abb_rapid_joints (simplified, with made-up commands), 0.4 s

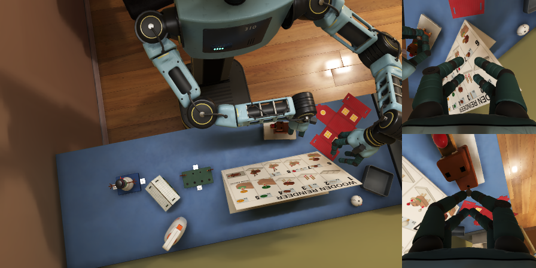R joints 70 -15 -84 74 61 -81 -63, 387 217 846, 13 23 -96, -87 50 1, 6, tips 19 -11 131, 19 11 132, -19 7 131, -19 -6 131. L joints 56 54 -35 98 -101 102 64, 516 285 970, 16 -22 -96, 86 51 3, 17, tips 18 17 131, 19 -16 131, -19 -17 131, -19 16 131. Torso joints 643. Base. Camera 529 -186 1869, -18 4 -98, 19 98 0
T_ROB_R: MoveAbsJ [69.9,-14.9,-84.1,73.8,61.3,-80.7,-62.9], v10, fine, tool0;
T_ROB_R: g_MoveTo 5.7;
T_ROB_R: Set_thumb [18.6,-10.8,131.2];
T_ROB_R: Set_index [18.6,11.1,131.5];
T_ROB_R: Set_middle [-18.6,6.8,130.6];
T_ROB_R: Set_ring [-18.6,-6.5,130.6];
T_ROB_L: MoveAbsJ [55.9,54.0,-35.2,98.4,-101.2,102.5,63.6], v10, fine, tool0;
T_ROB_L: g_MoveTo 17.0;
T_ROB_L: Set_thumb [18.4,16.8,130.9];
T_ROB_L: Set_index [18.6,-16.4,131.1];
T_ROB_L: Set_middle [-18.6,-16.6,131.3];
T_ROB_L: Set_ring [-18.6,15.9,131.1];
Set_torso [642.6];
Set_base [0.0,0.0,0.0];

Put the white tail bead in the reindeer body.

T_ROB_R: MoveAbsJ [69.0,-14.9,-84.9,73.0,60.7,-79.6,-63.2], v30, fine, tool0;
T_ROB_R: g_MoveTo 0.5;
T_ROB_R: Set_thumb [18.6,-6.2,129.4];
T_ROB_R: Set_index [18.6,3.6,128.8];
T_ROB_R: Set_middle [-18.6,3.8,129.4];
T_ROB_R: Set_ring [-18.6,-3.4,129.3];
T_ROB_L: g_MoveTo 16.8;
T_ROB_L: Set_index [18.6,-16.4,131.4];
T_ROB_L: Set_middle [-18.6,-16.7,131.3];
T_ROB_L: Set_ring [-18.6,16.9,131.2];
